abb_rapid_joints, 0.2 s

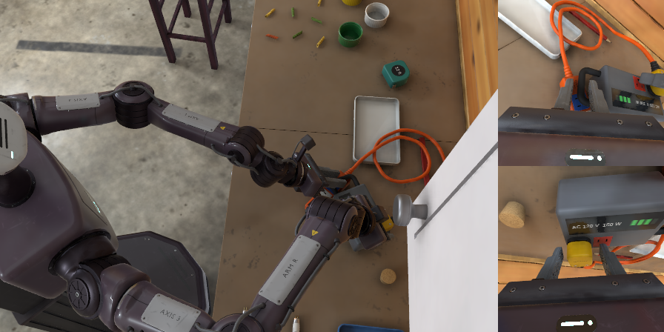R joints -49 119 42 91 -52 -5 133, 624 -446 986, 54 -16 -83, 29 96 0, 58. L joints 74 -17 -80 51 -29 -42 -66, 636 -292 957, 71 -42 -57, -27 -91 33, 25. Torso joints 685. Camera 216 -558 2073, 22 35 -91, 78 -62 -5
T_ROB_R: MoveAbsJ [-49.5,118.9,41.5,90.9,-52.4,-5.3,133.2], vmax, fine, tool0;
T_ROB_R: g_MoveTo 58.2;
T_ROB_L: MoveAbsJ [73.6,-17.1,-79.6,51.3,-29.3,-41.9,-66.0], vmax, fine, tool0;
T_ROB_L: g_MoveTo 24.6;
Set_torso [685.1];

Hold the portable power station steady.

T_ROB_R: MoveAbsJ [-49.6,119.0,41.5,90.8,-52.4,-5.2,133.3], vmax, fine, tool0;
T_ROB_L: MoveAbsJ [73.5,-17.0,-79.6,51.5,-29.3,-41.9,-66.0], vmax, fine, tool0;
